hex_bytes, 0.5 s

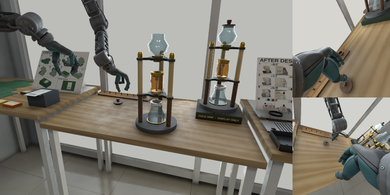R -356 149 803, 0 100 0, 85 0 53, 33, tips 15 23 124, 23 71 126, 6 71 126, -10 40 66. L -141 302 1065, 4 100 3, -75 5 -66, 34, tips 15 -22 124, 24 -71 125, 6 -72 125, -10 -40 66. Base. Camera 1146, 0 32 95, 100 -1 0

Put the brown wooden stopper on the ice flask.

800800800800800800A6C8008008008008008008008008008008008006388A59C18057FE7B8A52800800800800800800800800800800800800800800800
